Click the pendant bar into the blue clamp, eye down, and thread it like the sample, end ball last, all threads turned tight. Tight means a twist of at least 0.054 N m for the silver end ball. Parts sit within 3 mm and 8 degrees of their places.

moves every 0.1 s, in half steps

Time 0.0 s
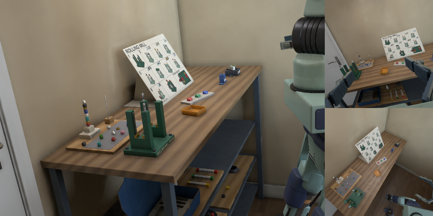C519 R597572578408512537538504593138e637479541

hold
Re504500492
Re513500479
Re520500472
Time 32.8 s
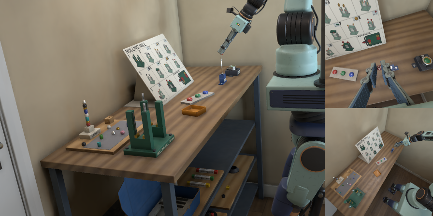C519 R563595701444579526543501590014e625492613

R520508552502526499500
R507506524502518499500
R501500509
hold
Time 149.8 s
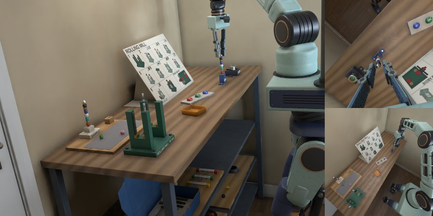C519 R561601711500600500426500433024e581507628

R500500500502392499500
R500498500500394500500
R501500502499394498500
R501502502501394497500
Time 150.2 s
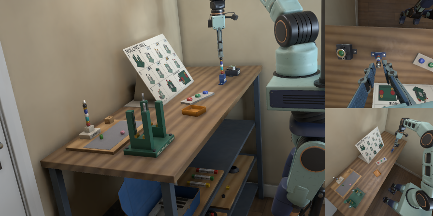C519 R561601711500600500488500401024e586508629

R499500498500394500500
R502500499500394500500
R502502499500394500500
R500502500500396500500
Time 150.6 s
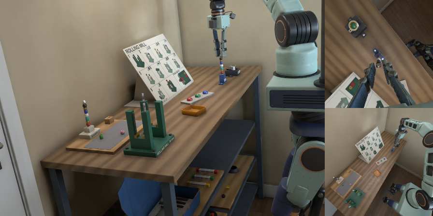C519 R561601711500600500571500430024e590508630

R500500500500394500500
R500500500500392500500
R500500500500394500500
R500500500500402500500
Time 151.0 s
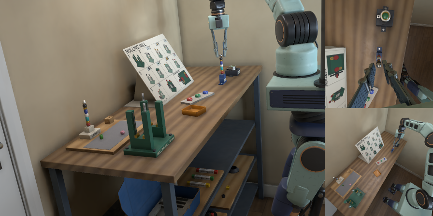C519 R561601711500600500600500503024e594509632

R500500500500440500500
R500500500500478500500
hold
hold
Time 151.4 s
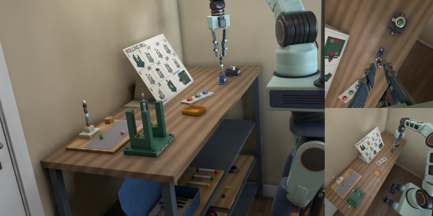C519 R561601711500600500595500530024e596510632

R502500499500502500476
hold
hold
R498500501
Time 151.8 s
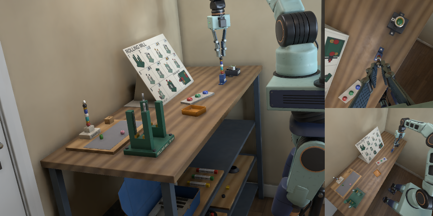C519 R561601710500600500596500530014e596510632

hold
hold
R500500500500506500500
R500500500500544500500
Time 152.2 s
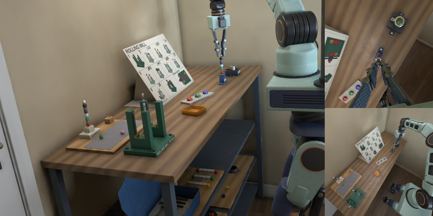C519 R561601710500600500596500528013e596510632

R498500501500586500500
R498500501500604500500
R500500500500606500500
R500500500500606500500
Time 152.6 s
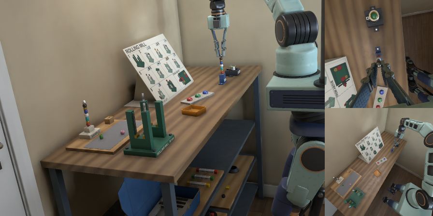C519 R561601711500600499594500467013e592509631

R500500500500606500500
R500500500500606500500
R500500500500606500500
R502500499500606500500
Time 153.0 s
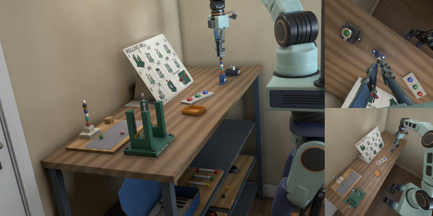C519 R561601711500600500532500405013e587508630

R502500499500606500500
R502500499498606501500
R501500497498606501500
R501500497498608501500
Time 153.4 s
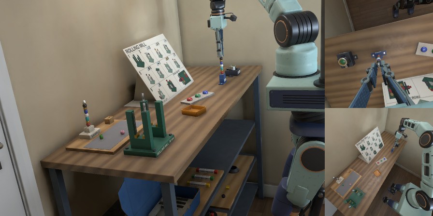C519 R561601711499600500454500411013e583507628

R499500496497606499500
R499500496497606499500
R499498496498606501500
R498498494498606501500
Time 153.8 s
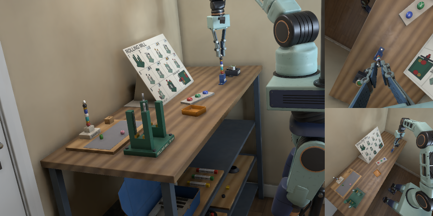C519 R561601711500600501404500473013e578508627

R498498494498606501500
R497498495498606501500
R497498495498606501500
R496498493498604501500
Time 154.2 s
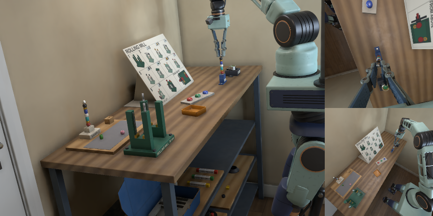C519 R562601711500600501409500542013e574508626

R496498493498606501500
R494498494499604503500
R494498494499606503500
R493498497499606503500
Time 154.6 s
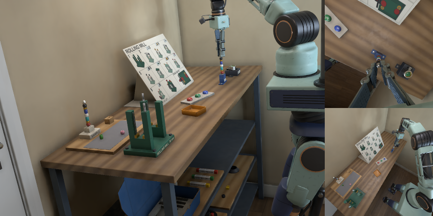C519 R562601711500600501478500598013e569510625

R493498497498604501500
R493498497498606501500
R493498497499606503500
R493500497499606503500
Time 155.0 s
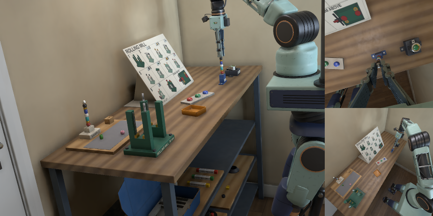C519 R562601711500600500555500584013e565512625

R493500497500606500500
R493500497500608500500
R496500498498600501500
R496500498498562501500
